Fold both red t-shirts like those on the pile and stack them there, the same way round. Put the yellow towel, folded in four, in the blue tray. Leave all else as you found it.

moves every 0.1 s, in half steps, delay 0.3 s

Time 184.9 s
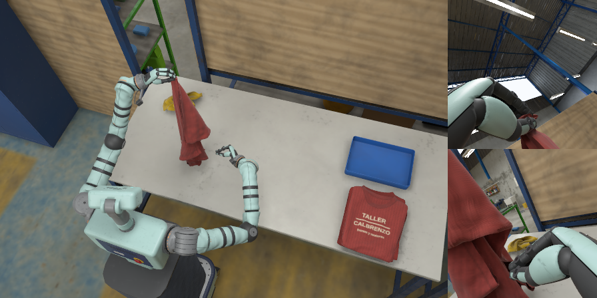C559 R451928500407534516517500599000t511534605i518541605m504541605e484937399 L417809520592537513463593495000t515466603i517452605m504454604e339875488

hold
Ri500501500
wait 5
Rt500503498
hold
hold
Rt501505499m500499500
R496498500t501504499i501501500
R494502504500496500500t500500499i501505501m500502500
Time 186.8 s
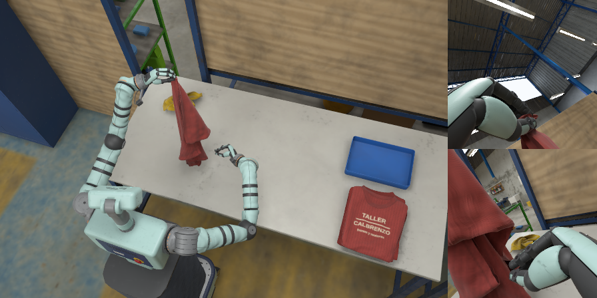C559 R449930502406532510511501599005t511529604i519547607m504547605e482938404 L417809520592537513463593495000t515466603i517452605m504454604e339875488

R481510513500488504500
R481510513500490502500t500494500i500506500m500507500
R481510513500490502500i500504500
R479510513500490504500t501495501i500505500m500506501
R479508513500490504500t501496501
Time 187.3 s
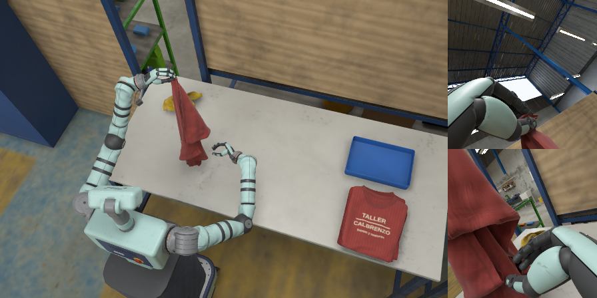C559 R445934506404529500500500600020t512523604i518556605m504555605e477939412 L417809520592537513463593495000t515466603i517452605m504454604e339875488

R479508513500488502500t501494500i500505500m500506500
R479508513500488502500t500496500
R479508511500490504500t500495500i500505500m500505500
R472508504500492504500
R462508496500492504500
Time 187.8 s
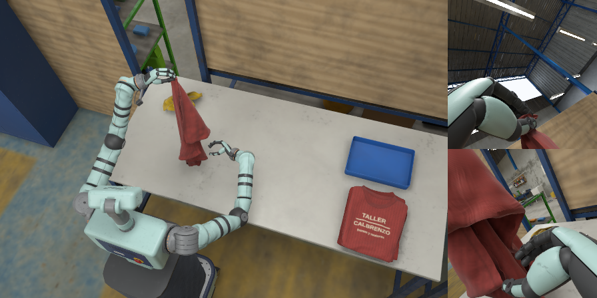C559 R440937509404526491490500600032t513517605i518562605m504562606e473938419 L417809520592537513463593495000t515466603i517452605m504454604e339875488

R459506488500490504500
R459502484500492502500
R461500484500496502500
R465498486
R467496490
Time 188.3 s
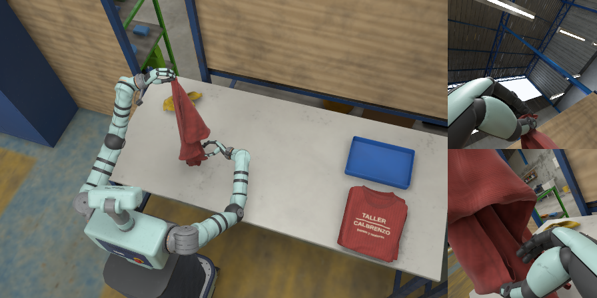C559 R432940510404522481481500598041t513512605i518566605m504567606e468939423 L417809520592537513463593495000t515466603i517452605m504454604e339875488

R469498490
R469498490
R471496490
R477496491
R484496493
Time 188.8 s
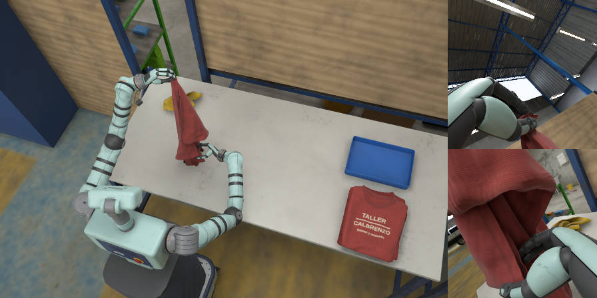C559 R422941507404521480479500598042t513512605i518567605m504567606e466944420 L417809520592537513463593495000t515466603i517452605m504454604e339875488

R490496495
hold
hold
hold
hold
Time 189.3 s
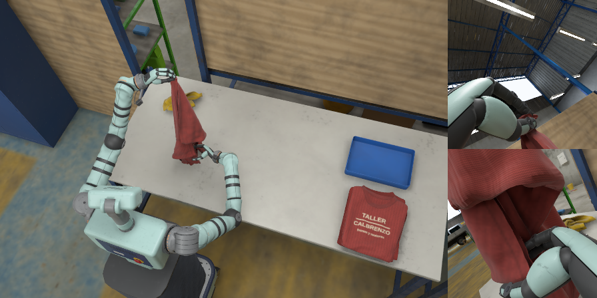C559 R418941505404521480479500598042t513512605i518567605m504567606e466945419 L417809520592537513463593495000t515466603i517452605m504454604e339875488

hold
R498498498
hold
hold
hold
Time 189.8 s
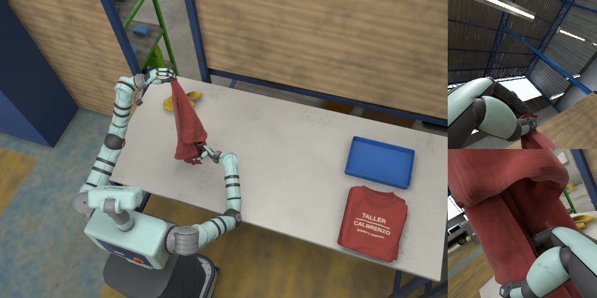C559 R418941505404521480479500598042t513512605i518567605m504567606e466945419 L417809520592537513463593495000t515466603i517452605m504454604e339875488

hold
hold
hold
hold
hold
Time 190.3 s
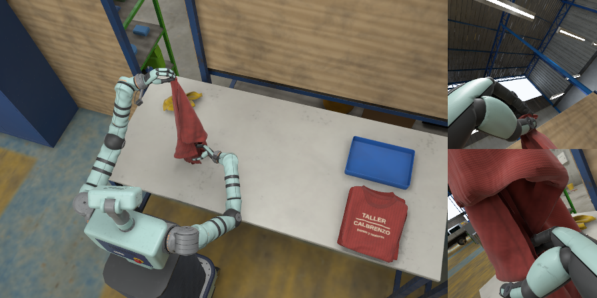C559 R418941505404521480479500598042t513512605i518567605m504567606e466945419 L417809520592537513463593495000t515466603i517452605m504454604e339875488

hold
hold
hold
Rt500507500i500494500m500494500
Rt500512500i500489500m500488500
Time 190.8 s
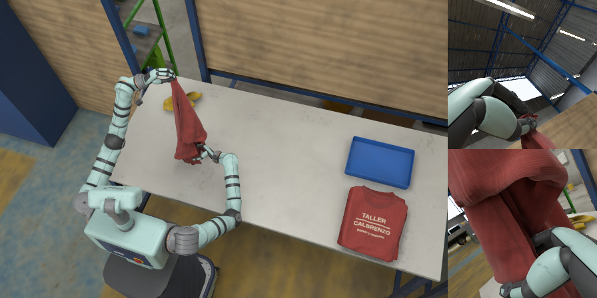C559 R418941505404521480479500598042t513512605i518567605m504567606e466945419 L417809520592537513463593495000t515466603i517452605m504454604e339875488

Rt500505499i500498499m500498499
Rt501510498i499495499m500497499
Rt500503500i500496500m500496500
Rt500502500i500497500m500497500
Rt500506499i500495499m500496499
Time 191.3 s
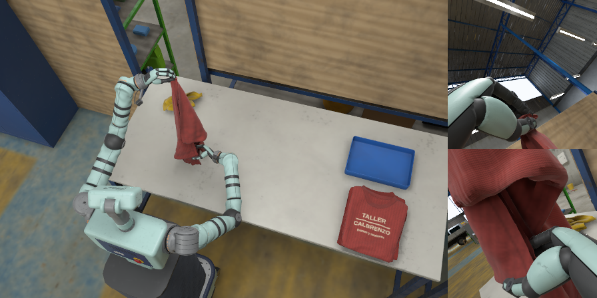C559 R418941505404521480479500598027t513520604i518560605m504560605e466945419 L417809520592537513463593495000t515466603i517452605m504454604e339875488

Rt500501500i500498500m500497500
Rt500503500i500497500m500498500
Rt500498501i500501501
Rt500502500i500499500m500499500
Rt500498500i500500501
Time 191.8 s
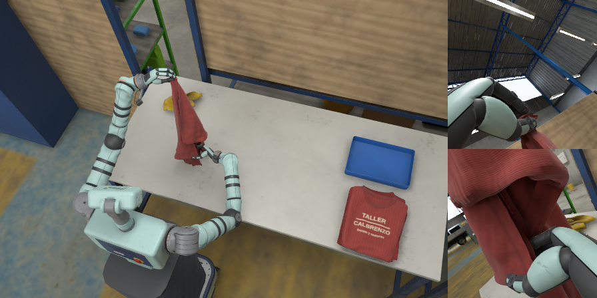C559 R418941505404521480479500598016t513526604i518555604m504556605e466945419 L417809520592537513463593495000t515466603i517452605m504454604e339875488

Rt500504500i500496500m500495500
Ri500495500
Ri500494499m500495500
Rt500504500i500495500m500495500
Ri500495500m500495500
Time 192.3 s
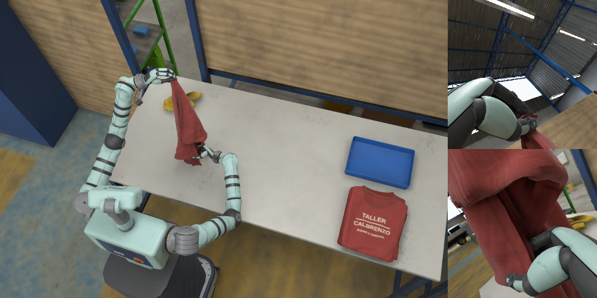C559 R418941505404521480479500598011t513527604i518552605m504551605e466945419 L417809520592537513463593495000t515466603i517452605m504454604e339875488

Rt499503500i500496500m500495500
Rt499504500i500495500m500495500
Ri500495500m500495500
Rt500504500i500495499m500495500
Rt500506500i500493498m500494500
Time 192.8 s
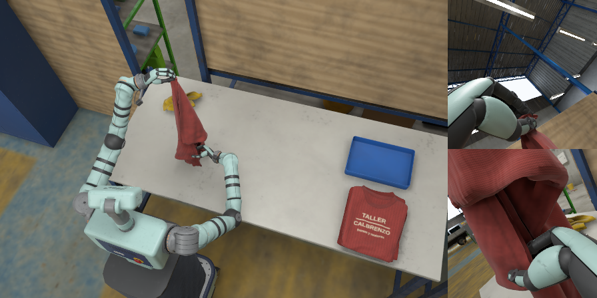C559 R418941505404521480479500598001t513531604i518546605m504545605e466945419 L417809520592537513463593495000t515466603i517452605m504454604e339875488

Rt500505499i500497499m500498499
Rt501511497i499493498m500496498
Rt502518493i498488495m500493495
Rt502522492i498486494m500491496
hold
Rt502521492
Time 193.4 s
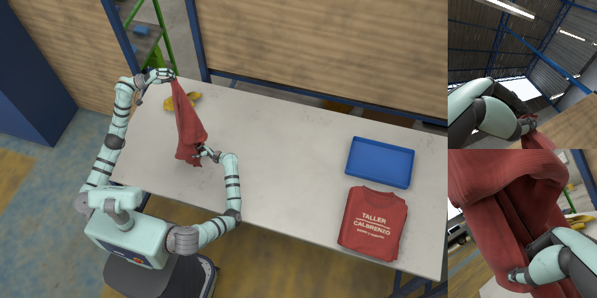C559 R418941505404521480479500598000t512531606i518543606m504543607e466945419 L417809520592537513463593495000t515466603i517452605m504454604e339875488

Rm502493496
Ri501485494
hold
hold
hold
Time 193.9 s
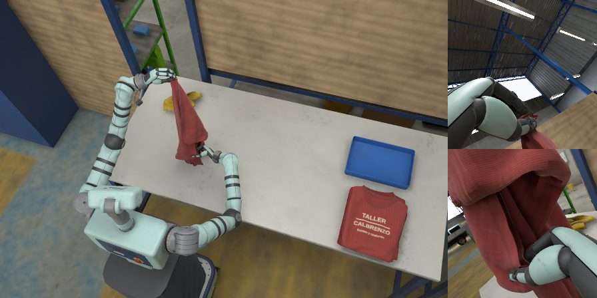C559 R418941505404521480479500598000t511532605i515543606m502541606e466945419 L417809520592537513463593495000t515466603i517452605m504454604e339875488

hold
hold
hold
hold
R500496496
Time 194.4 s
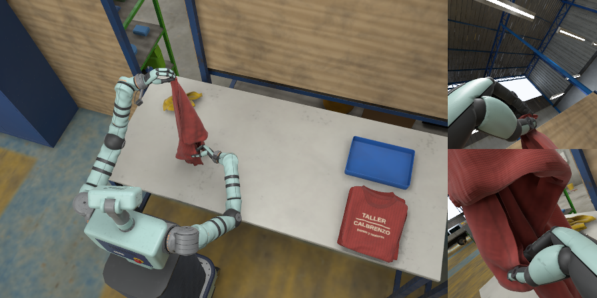C559 R418941505404521480479500598000t513532606i518542606m502540606e466945419 L417809520592537513463593495000t515466603i517452605m504454604e339875488

R512494497500504498500
R524492495500510496500
R538490494502516496500
R549488493502520496500
R551484491500520494500
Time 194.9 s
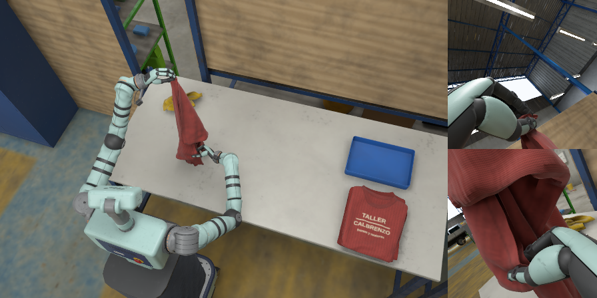C559 R419941505404521481481500598000t513532606i518542606m502540606e467945418 L417809520592537513463593495000t515466603i517452605m504454604e339875488

R551480489498518492500
R549478489500516492500
R547474489500516492500
R545470489500516492500
R543470486500514492500
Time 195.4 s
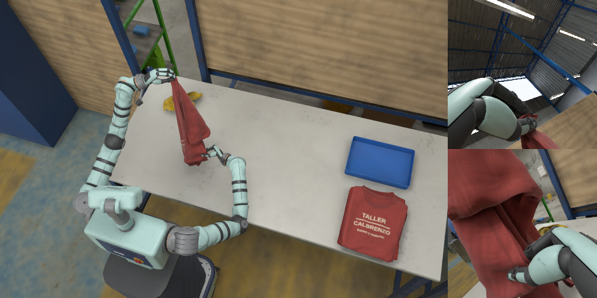C559 R434937504404527499499500600000t513532606i518542606m503540606e475943409 L417809520592537513463593495000t515466603i517452605m504454604e339875488

R533474488500512494500
R521480491500508496500
R508488494
hold
hold
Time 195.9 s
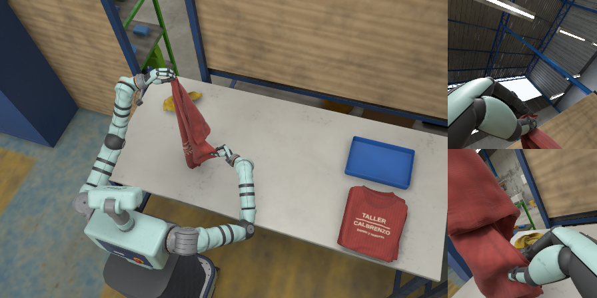C559 R446931502407534512513499599000t513532606i518542606m503540606e482939402 L417809520592537513463593495000t515466603i517452605m504454604e339875488

hold
hold
hold
hold
R506480496502506496500 L486496501500496500500
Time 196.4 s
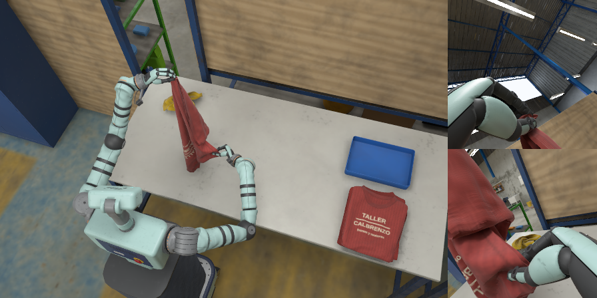C559 R446930501407534513513499599000t513532606i518542606m503540606e482939402 L417809520592537513463593495000t515466603i517452605m504454604e339875488

R516462495505512490500 L476498505500492502500
R524446493507514486500 L465498508500490502500
R531432492509518482500 L457498512500488502500
R531428492511520481500 L455498513500488504500
R528428494511520483500 L455498513500486504500
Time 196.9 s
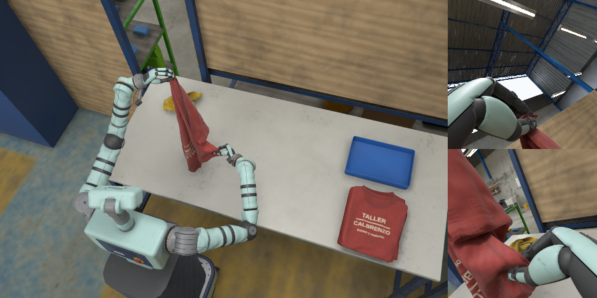C559 R449927501409537517517497598000t513532606i518542606m503540606e484936401 L416809521591538516463593494000t515466603i517452605m504454604e338876489

R524428495511520483500 L455498513500486502500
R522428495511520483500e516462497 L457500514498486502500
R518426497511520483500e514462501 L457500514498486502500
R516428499511518481500e512460505 L455500511500488502500
R512428499513514479500 L455500511500488504500
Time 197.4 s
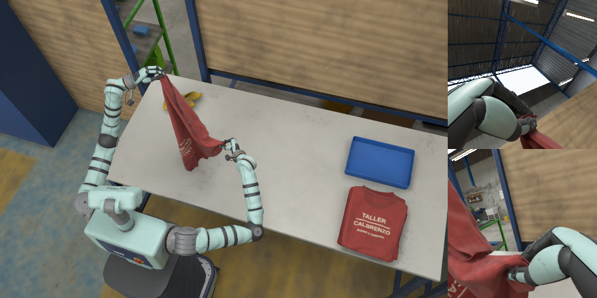C559 R459907500423550539535482592000t513532606i518542606m503540606e492922396 L403810526587541528461591488000t515466603i517452605m504454604e328878492

R508426500513512477500 L457500512500486502500
R508426502513510477500 L457502514500486502500
R506428502514508475500 L457504514498486502500
R506428502514508475500 L457504514498486502500
R506428502514508475500 L457504514500486502500
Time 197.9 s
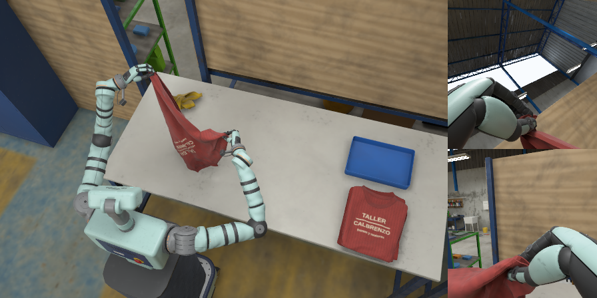C559 R464887501440558556542464583000t513532606i518542606m503540605e495911398 L392811530582543539461590482000t515466603i517452605m504454604e320879494

R506428502515508475500 L457506512500486502500
R504426502515508475500 L459506512498486502500
R502426500514510475500 L459506512498486502500
R502428498514510475500 L459504512500486502500
R500426498514508475500 L461504512500486504500
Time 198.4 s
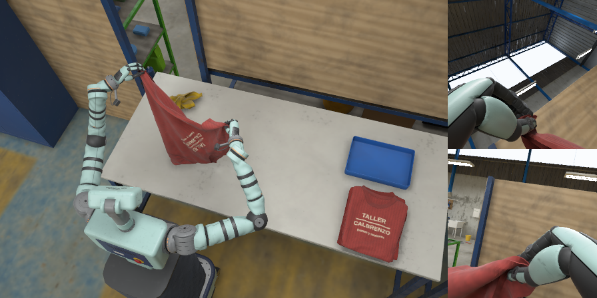C559 R467870503458562566538446575000t513532606i518542605m503540605e495903402 L382813535576544548462590476000t515466603i517452605m504454604e314881495

R498426498514508475500 L461504510498486504500
R498426496511508477500 L463504508498486502500
R498424494509508479500 L465502508498484500500
R498426496507508480500 L465500508500484502500
R498424496507508480500 L465502508500486502500
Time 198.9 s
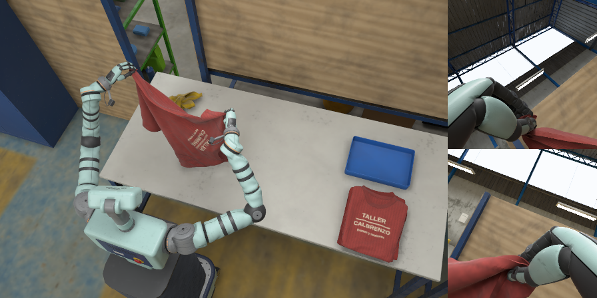C559 R468851504479561576528429565000t513532606i518542605m503540605e493892407 L371816539568547557464588470000t515466603i517452605m504453605e307882495

R498424496507508480500 L465502508498486502500
R498422496507508478500 L465502508498484502500
R496422494507508478500 L469502508498484500500
R496426494507508480500 L472500506500486500500
R498442496507506484500 L476498503500488502500
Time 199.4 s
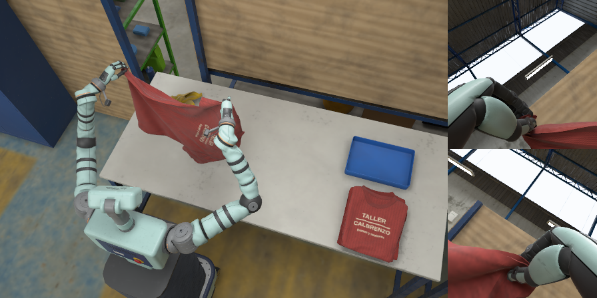C559 R469828503499558582517420557000t513532606i518542605m503540605e488878414 L361817543557549566468587463000t515466603i517452605m504453605e301883494

R498458496505504490500 L484498501498492502500
R498476496502502494500 L492498500
hold
R500498496502500500500
R500498496
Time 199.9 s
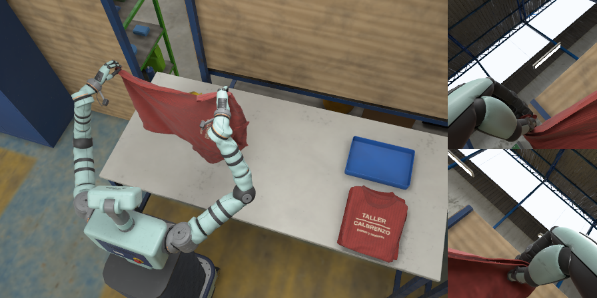C559 R469813503511554584508416553000t513532606i518542605m503540605e484870418 L355818545550550571471587459000t515466603i517452605m504453605e298883494

hold
hold
R498496496 L498496494
L500496494
L500496496
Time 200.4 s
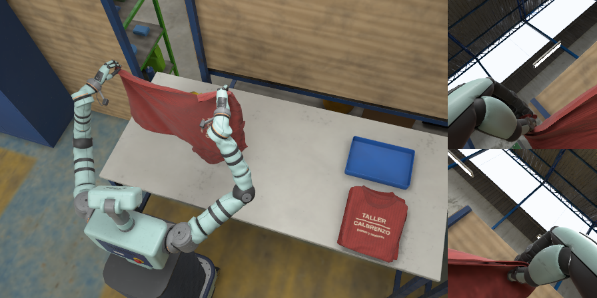C559 R469813503511553584507415552000t513532606i518542605m503540605e484870418 L355818545550550571471586459000t515466603i517452605m504453605e298883494

hold
hold
hold
R498496496
hold
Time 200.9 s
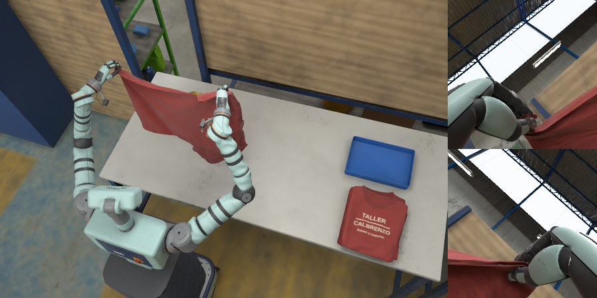C559 R469813503511553584507415552000t513532606i518542605m503540605e484870418 L355818545550550571471586459000t515466603i517452605m504453605e298883494

hold
hold
hold
hold
hold
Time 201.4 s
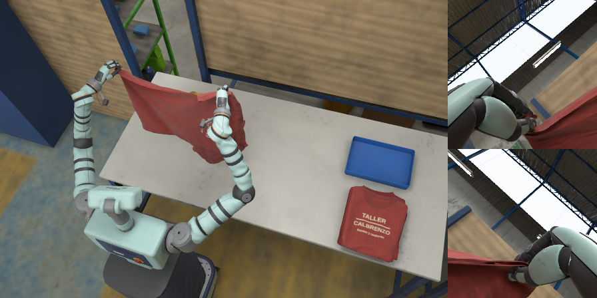C559 R469813503511553584507415552000t513532606i518542605m503540605e484870418 L355818545550550571471586459000t515466603i517452605m504453605e298883494

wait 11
B501499500
B510495500
B523488499
B533483499
B535482499
B529485499
B516492499
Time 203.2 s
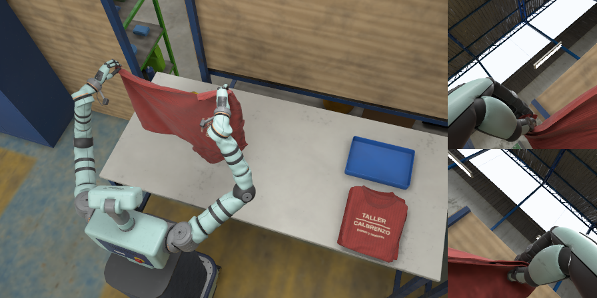C559 R470811504512552585507415552000t513532606i518542605m503540605e488870421 L356817546550549571472587459000t515466603i517452605m504453605e302883497

hold
hold
hold
hold
hold
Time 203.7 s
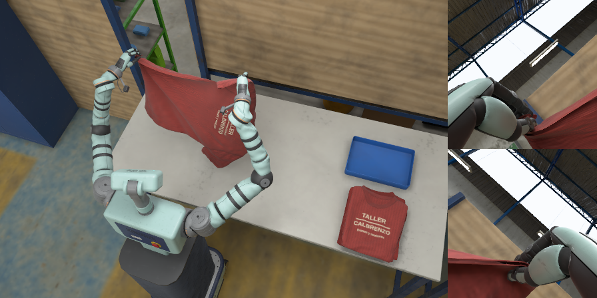C559 R488815519511554584508416553000t513532606i518542605m503540605e498870430 L373819561549551570470586458000t515466603i517452605m504453605e312883507

hold
hold
hold
hold
R487490485 L487492485
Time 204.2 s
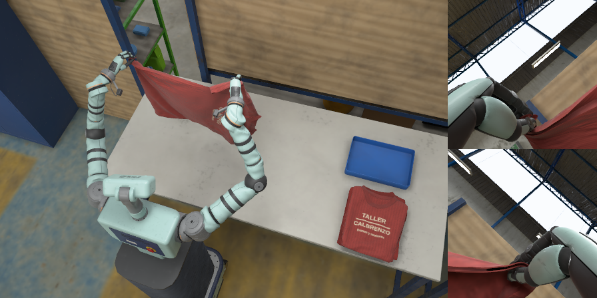C559 R484813517512553584508415553000t513532606i518542605m503540605e497870430 L370819559550551570471586459000t515466603i517452605m504453605e312883507

hold
R500500502 L500500502
R502502496 L502504496
R497500484 L497504482
R488496467502500500500 L488504465
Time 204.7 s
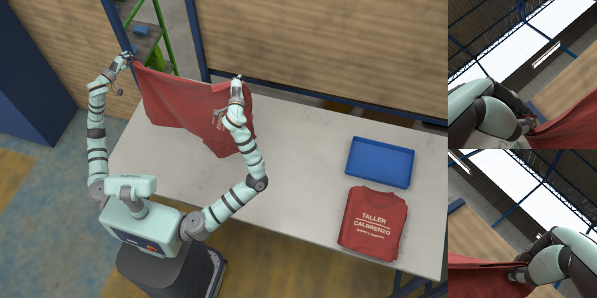C559 R482812515512552584507415552000t513532606i518542605m503540605e497870430 L368818557550550571471587459000t515466603i517452605m504453605e312883507

R481494455 L483504455
R479494451 L481504451502500498500
R483496455502500498500 L483506455
R484498461 L484508459
R486498463 L486508461
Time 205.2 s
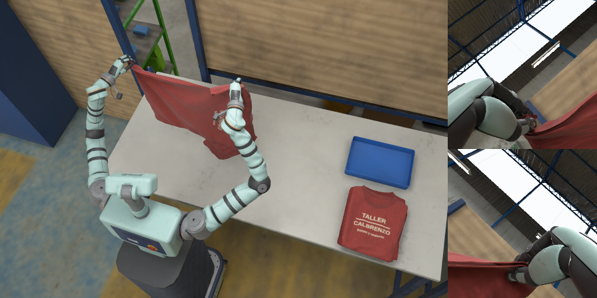C559 R481813508512552585507415551000t513532606i518542605m503540605e500870425 L367820550550550571471587459000t515466603i517452605m504453605e307885506

R486498461502500500500 L486508461
R484496459 L484506459500500500500
R482496457 L484506457
R482496457502498500500 L485506455502500500500
R482496457 L484506457e484508495
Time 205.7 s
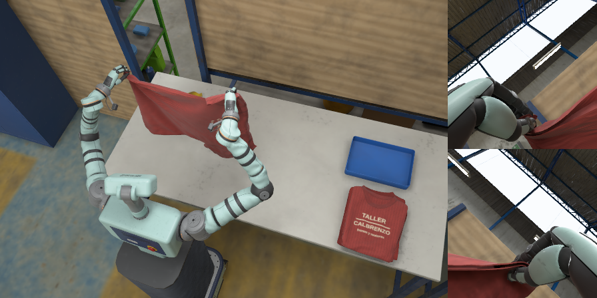C559 R477813499513550586507414550000t513532606i518542605m503540605e502870420 L363823541550549571472587460000t515466603i517452605m504453605e302887505

R484496459 L484506459
R486498461500500500500 L486508459500500500500
R484496459502500500500 L484506459
R484496457 L484506459
R482496457502500498500 L484506457500500498500
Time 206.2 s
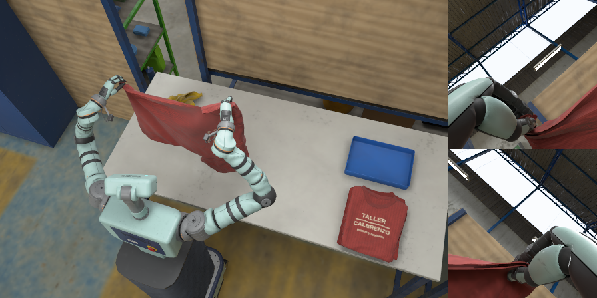C559 R472813487512549586507413549000t513532606i518542605m503540605e505869412 L359825528550548572472588461000t515466603i517452605m504453605e294888502

R482496459 L482506457
R484496459 L484508457
R484496459502500500500 L484508459e481498489
R484498461 L486506461502500500500
R488498469 L490504467
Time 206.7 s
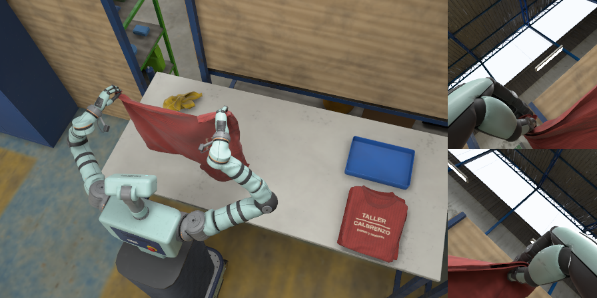C559 R468813476513548587506412547000t513532606i518542605m503540605e505867404 L355828517551547572474588461000t515466603i517452605m504453605e286887497

R491498477 L491502477
R497496488 L495500488
R498496496
hold
hold
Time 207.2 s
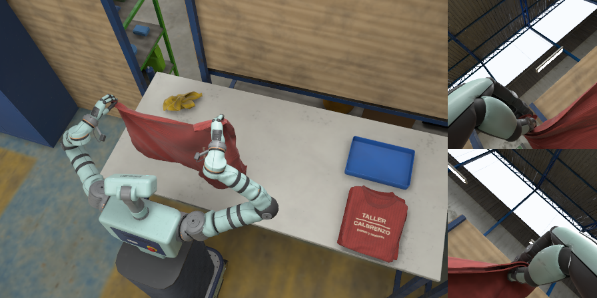C559 R465813468513547588506412546000t513532606i518542605m503540605e506866399 L352830509551546573474589462000t515466603i517452605m504453605e283886495

hold
R498496494
hold
R500496494
hold
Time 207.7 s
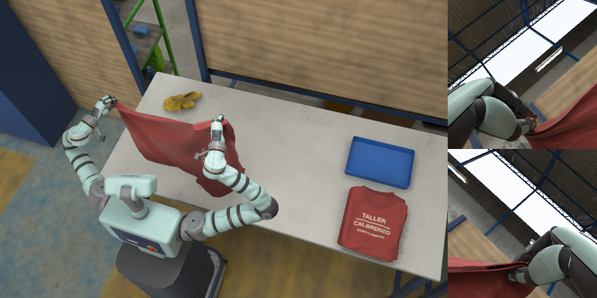C559 R465812468513547587506412546000t513532606i518542605m503540605e506866399 L352830509551546573474589462000t515466603i517452605m504453605e283886495

hold
hold
hold
hold
R526496574 L526496574
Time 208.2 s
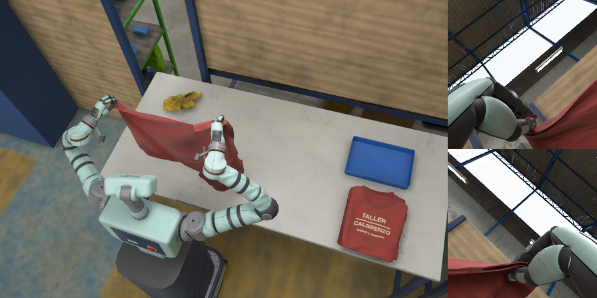C559 R465812468513547587506412546000t513532606i518542605m503540605e506866399 L352830509551546573474589462000t515466603i517452605m504453605e283886495

R555494655 L555494655e599554560
R581496723500500500500 L579494721e629554562
R595494758 L593492758500500500500
R584500735 L586500735
R562502680 L566502678
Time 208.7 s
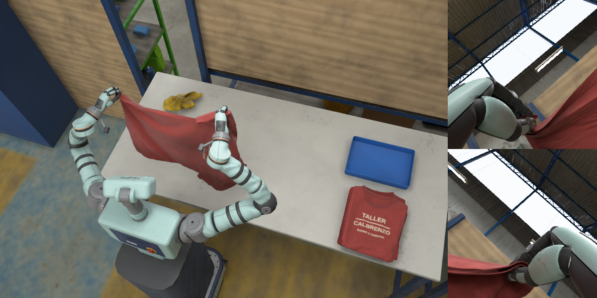C559 R470811483512547588506412546000t513532606i518542605m503540605e505869411 L357829524551546572474589462000t515466603i517452605m504453605e293892501

R544506633 L548508633
R531552588 L531552588
R523618557 L521618557
R520708541 L518708543
R514782529 L514780531
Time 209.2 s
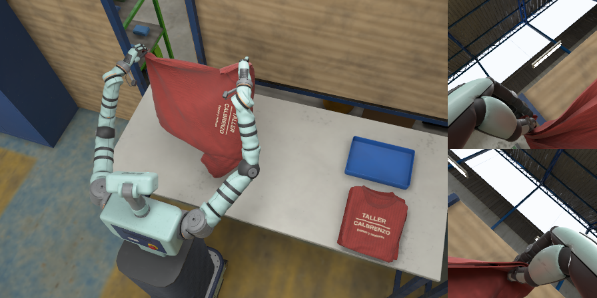C559 R492814543511548587506412547000t513532606i518542605m503539605e486870445 L379832585551547572473588461000t515466603i517452605m504453605e322891509

R502806502 L504802500
R488782469 L490782469
R481690447 L481692449
R481598447 L481600447
R488538467 L488540467
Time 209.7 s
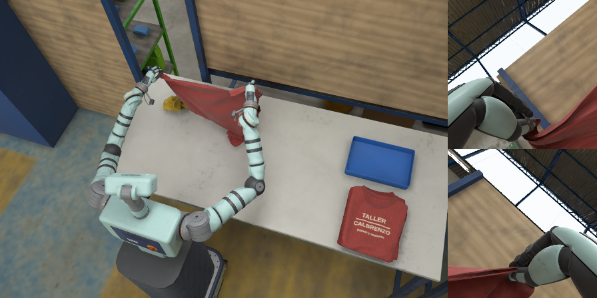C559 R495881551513547587506412546000t513532606i518542605m503539605e494923435 L382899591551547572474589462000t514466603i517452605m504453605e314938496

R496512492 L496512492
hold
hold
hold
hold
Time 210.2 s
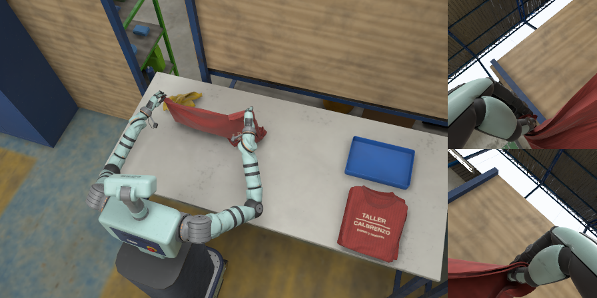C559 R492901541513546588506411546000t513532606i518542605m503539605e491935427 L379919583551546573474589462000t515466603i517452605m504453605e311947488

hold
L498492494
R498494498
hold
hold
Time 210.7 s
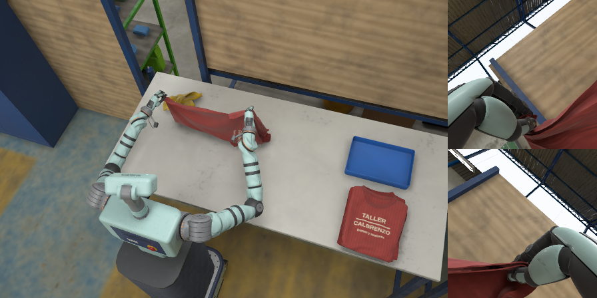C559 R492902542512547588506412546000t513532606i518542605m503539605e492935428 L379920584551546572474589462000t515466603i517452605m504453605e311947488

hold
hold
hold
hold
hold
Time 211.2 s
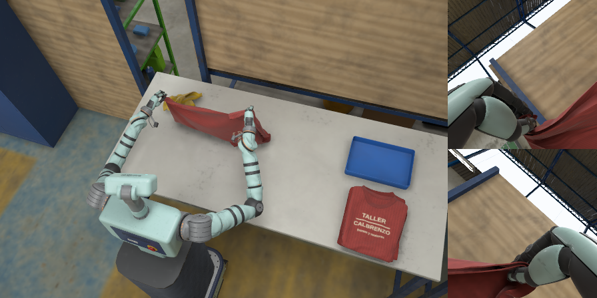C559 R492902543512547588506412546000t513532606i518542605m503539605e492935428 L379919584551546572474589462000t515466603i517452605m504453605e311947488

hold
hold
hold
hold
hold
